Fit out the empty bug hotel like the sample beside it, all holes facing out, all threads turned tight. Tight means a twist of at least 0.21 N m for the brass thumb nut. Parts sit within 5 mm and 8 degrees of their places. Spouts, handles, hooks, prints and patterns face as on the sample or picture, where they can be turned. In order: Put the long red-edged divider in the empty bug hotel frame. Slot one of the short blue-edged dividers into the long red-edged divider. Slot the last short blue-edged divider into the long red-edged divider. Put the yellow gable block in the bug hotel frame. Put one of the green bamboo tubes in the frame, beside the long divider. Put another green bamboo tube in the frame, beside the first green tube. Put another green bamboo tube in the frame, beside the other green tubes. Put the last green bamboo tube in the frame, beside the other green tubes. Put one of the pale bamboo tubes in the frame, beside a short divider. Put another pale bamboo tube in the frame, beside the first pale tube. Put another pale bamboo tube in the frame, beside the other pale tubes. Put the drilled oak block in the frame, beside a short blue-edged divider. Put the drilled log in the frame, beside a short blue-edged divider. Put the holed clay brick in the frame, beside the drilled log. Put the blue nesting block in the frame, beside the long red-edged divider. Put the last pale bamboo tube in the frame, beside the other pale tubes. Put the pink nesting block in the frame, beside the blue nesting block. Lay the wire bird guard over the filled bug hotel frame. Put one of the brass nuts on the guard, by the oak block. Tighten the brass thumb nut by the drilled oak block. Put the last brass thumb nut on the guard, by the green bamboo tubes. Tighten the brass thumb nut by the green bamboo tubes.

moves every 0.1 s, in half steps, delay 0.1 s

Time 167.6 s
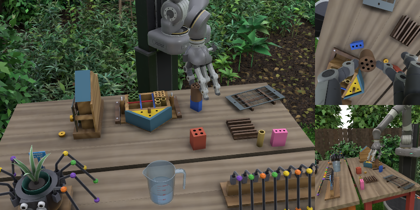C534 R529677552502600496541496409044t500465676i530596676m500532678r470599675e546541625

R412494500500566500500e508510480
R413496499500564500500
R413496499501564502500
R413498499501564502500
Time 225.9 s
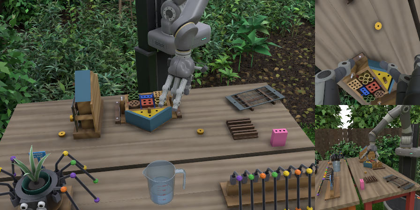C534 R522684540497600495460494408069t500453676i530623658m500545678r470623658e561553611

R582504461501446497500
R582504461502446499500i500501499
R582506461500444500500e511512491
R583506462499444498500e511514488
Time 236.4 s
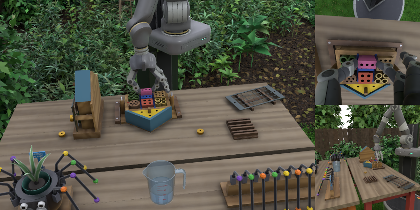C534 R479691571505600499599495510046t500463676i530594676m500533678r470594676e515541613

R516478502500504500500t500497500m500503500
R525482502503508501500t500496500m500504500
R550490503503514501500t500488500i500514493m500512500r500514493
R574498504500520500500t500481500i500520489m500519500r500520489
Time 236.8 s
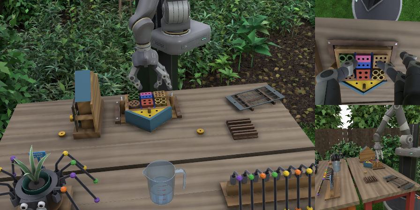C534 R484687571505600500600495506054t500460676i530595676m500537678r470595676e518538619

R590502506498526501500t500475500i500522486m500525500
R598504507500528500500t500475500i500516489m500527500r500515490
R604504509502528499500t500473500i500511492m500527499r500512491
R605506507502530499500t500476500i500506495m500524499r500509493
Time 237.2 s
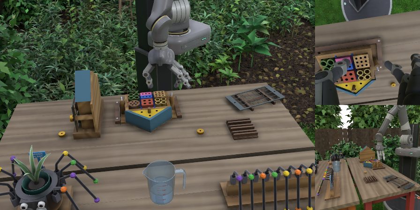C534 R504687572504600499599496486110t500433676i530620661m500567679r470617663e524536625

R603506507500530500500t500485500r500505496
R603508507500528500500t500491500i500502498e538500514
R603508507499528498500t500494499i500504497r500501499e543504508
R603510507499530498500e544506505
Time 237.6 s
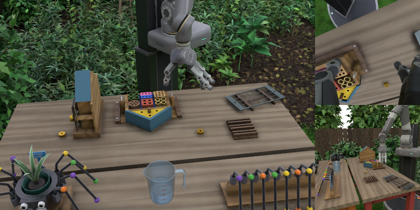C534 R528689574502600498593497464149t500414677i530622660m500586678r470624658e532537628

R601510508502530499500t500499499i500502498
R603510507502528499500
R605512507501528497500
R604512509501528497500r500502498
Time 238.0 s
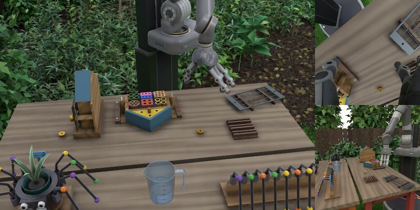C534 R551692575501600498583498444151t500412676i530625657m500586678r470623658e545539629

R601510508499528498500
R603510507499530498500
R603510507502528499500
R603512507502528499500e565530519
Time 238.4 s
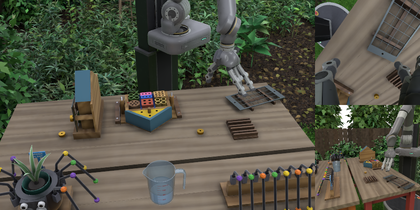C534 R574694577501600498568498426151t500412676i530625657m500586678r470623659e559544632

R603512507501528497500e566532524
R601510508501528497500
R593510506499526498500
R582510504499522498500
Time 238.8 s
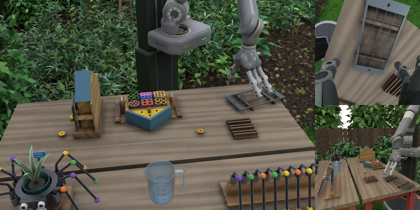C534 R596697579501600499550499413151t500412676i530625657m500586678r470623659e573552638

R563506504501518497500
R543504503502512499500
R522502500
hold
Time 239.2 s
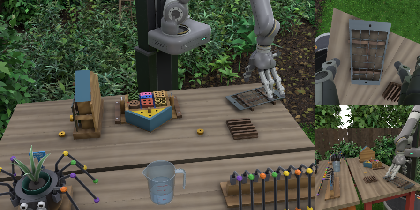C534 R609698580500600499539499408151t500412676i530625657m500586678r470623659e579556640

R497498499499500498500
R497498499
hold
Rt500499500i500495504m500501500r500498501
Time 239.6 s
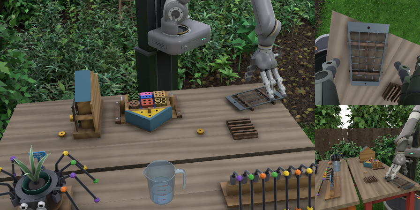C534 R609698580501600498539498408151t500412676i530625657m500586678r470623659e579556640

Rt500497500i500485511m500502500r500489508
Rt500496500i500474517m500503500r500478514
Rt500496500i500472516m500503500r500475513
Rr500484507
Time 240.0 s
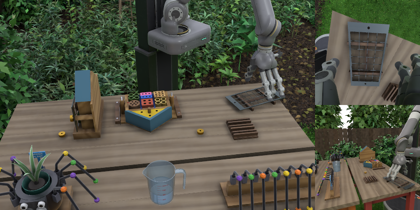C534 R609698580501600499539498408153t500409675i530605671m500589678r470602674e579556640

Ri500490505
Rr500499500
hold
R500502500t500505500i500495500m500495500r500495500
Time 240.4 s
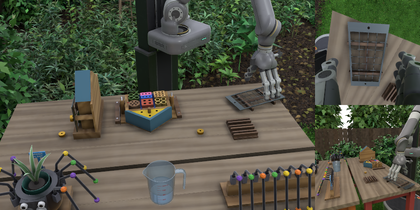C534 R609698580501600499539498408153t500407675i530591678m500591678r470591678e579556640

R500516500t500506500i500495500m500494500
R502530499t500505500i500495500m500495500r500496500
R501532497t500504500i500495500m500495500r500496500
R499528498500502500500t500504500i500495500m500495500r500495500
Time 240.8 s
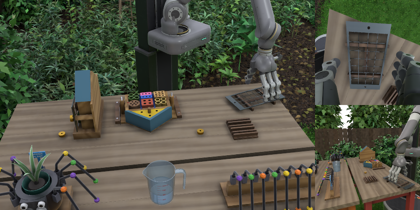C534 R609703579501600499539499408147t500413676i530584678m500583678r470585678e582559638

R500524500t500504500i500496500m500495500
R500522500t500503500i500496500m500495500r500496500
R500518500t500503500i500496500m500495500r500496500
R499516498t500503500i500496500m500495500r500496500
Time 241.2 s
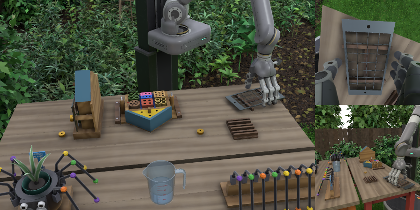C534 R609708579501600499538499408135t500418676i530578678m500576678r470578679e584561636

R499512498t500503500i500496500m500495500r500496500
R500508500t500503500i500496500m500495500r500496500
Rt500504500i500496500m500495500r500496500
Rt500504500i500496500m500495500r500496500
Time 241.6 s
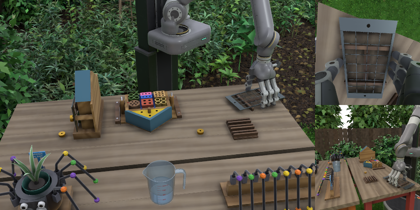C534 R609710579501600499538498408125t500422676i530573678m500570678r470573678e585562635

R500500500t500504500i500496500m500495500r500496500
Rt500504500i500496500m500499500r500496500
Rt500499500i500496500r500496500
Ri500496500r500496500
Rt500505500i500499500m500498500r500499500
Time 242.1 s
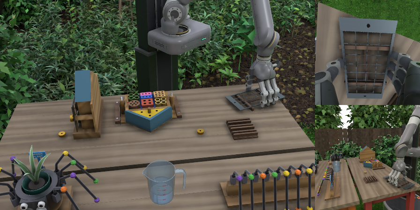C534 R609710579501600499538498408123t500423676i530568678m500569678r470568678e585562635

Rt500515502i500496501m500493501r500497501
Rt500522502i500492501m500490501r500493501
Rt500523502i500489501m500488501r500490501
R500498500t500523501i500487501m500486501r500488501
R497488499m500485501
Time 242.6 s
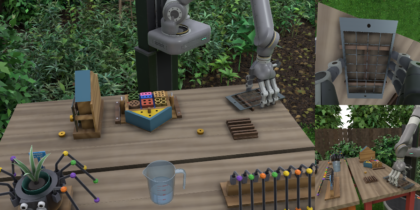C534 R609710579501600499538498408119t500427676i530568678m500568678r470569678e585562635

R494474499r500488501
R487468499
R475468498500502500500
R450470492500504500500
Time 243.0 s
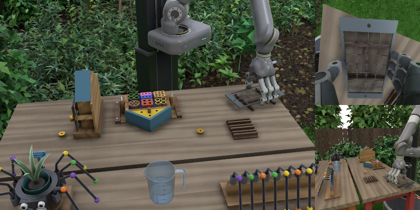C534 R607705579501600498538498407118t500427676i530568678m500568678r470569678e580558637

R427472488500504500500e465470497
R411474484501506502500e460470493
R404474484501506502500e449468488
R399474485500506500500e446468487
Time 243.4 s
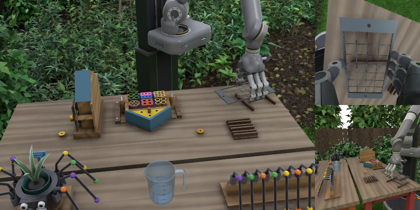C534 R590699576501600499534498406118t500427676i530568678m500568678r470569678e570551635

R397472486500508500500e447468489
R399472485499508503500e447472489
R401474484499506503500e448476491
R401474484501506502500e450480492
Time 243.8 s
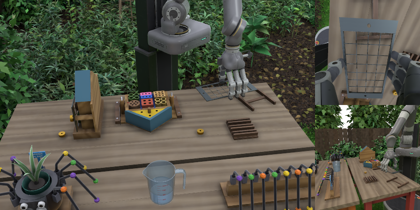C534 R568693573501600498529498404118t500427676i530568678m500568678r470569678e557543632

R401474484501506502500
R401478484501508502500
R401482484499508503500
R398490483499506503500
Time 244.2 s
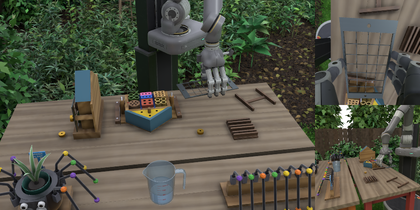C534 R545688569501600499524498403118t500427676i530568678m500568678r470569678e545539630

R398496483501506502500
R396500484501508502500
R395498483499508503500
R396498484499506503500
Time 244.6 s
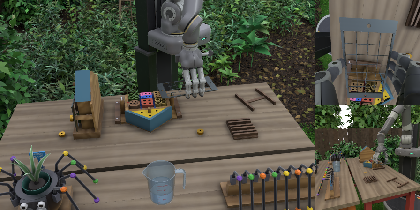C534 R522687566501600499519498402118t500427676i530568678m500568678r470569678e539539624

R398498483499506503500
R397498482500508500500e483512456
R399500485500506500500
R415502487499506503500
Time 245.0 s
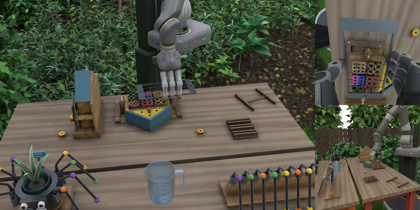C534 R499686562501600499514498401118t500427676i530568678m500568678r470569678e533542614

R433502489499506503500
R452506493
R465508494
R483506497
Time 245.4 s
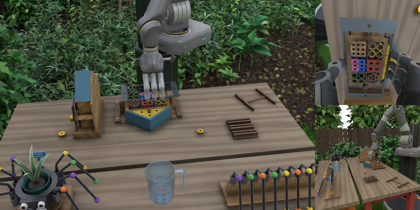C534 R485688560501600499511499401118t500427676i530568678m500568678r470569678e530544607

hold
hold
R500500500498502501500
R498504501
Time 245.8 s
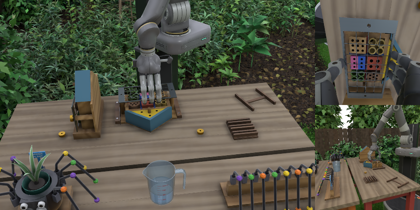C534 R484688560500600498511498401118t500427676i530568678m500568678r470569678e530544607

R501508502
R501510502501502502500
R501510502
R501510502
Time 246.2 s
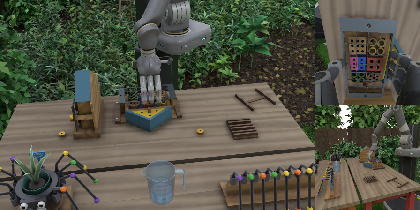C534 R484690560499600498509498400118t500427676i530568678m500568678r470569678e530545605

R500510500
R500510500
R500510500
R500510500
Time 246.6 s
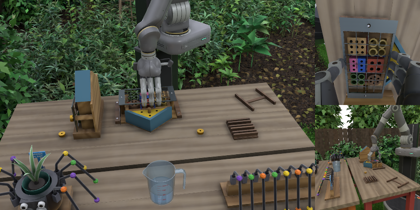C534 R484692560499600498509498400118t500427676i530568678m500568678r470569678e530546603

R500510500
R500510500
R498506501499500498500
hold
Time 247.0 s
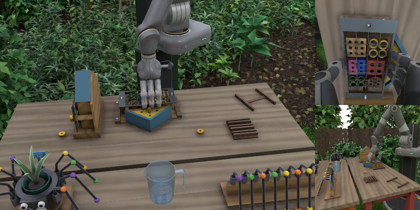C534 R484695560500600498509498400118t500427676i530568678m500568678r470569678e529547601

R501498502
hold
R500500500t500520501i500488501m500486501r500492500
Rt500512502i500499501m500492502r500499501
